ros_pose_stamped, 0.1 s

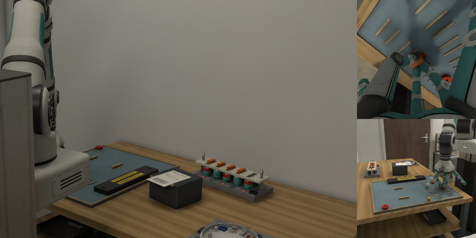R 448 268 30, 0 0 -100, -21 -98 0, 12, tips 0 -14 147, 112 -36 129, 8 12 147, -8 11 148, -112 -37 129. Base. Camera -782 -792 644, 87 43 -26, 45 -89 4
pose: {position: {x: 0.4485, y: 0.2684, z: 0.0298}, orientation: {x: 0.995, y: -0.105, z: 0.001, w: 0.001}}
gripper: {position: 0.0121}
thumb: {thumb_x: 0.0000, thumb_y: -0.0142, thumb_z: 0.1472}
index: {index_x: 0.1123, index_y: -0.0363, index_z: 0.1291}
middle: {middle_x: 0.0081, middle_y: 0.0115, middle_z: 0.1471}
ring: {ring_x: -0.0080, ring_y: 0.0114, ring_z: 0.1476}
little: {little_x: -0.1125, little_y: -0.0368, little_z: 0.1293}
base: {forward: 0.0000, left: 0.0000, turn_left: 0.000}

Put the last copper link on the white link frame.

pose: {position: {x: 0.4488, y: 0.2683, z: 0.0303}, orientation: {x: 0.995, y: -0.105, z: 0.001, w: 0.001}}
gripper: {position: 0.0000}
thumb: {thumb_x: 0.0000, thumb_y: -0.0095, thumb_z: 0.1441}
index: {index_x: 0.1093, index_y: -0.0353, index_z: 0.1321}
middle: {middle_x: 0.0055, middle_y: 0.0079, middle_z: 0.1441}
ring: {ring_x: -0.0053, ring_y: 0.0078, ring_z: 0.1445}
little: {little_x: -0.1075, little_y: -0.0348, little_z: 0.1338}
base: {forward: 0.0000, left: 0.0001, turn_left: 0.000}
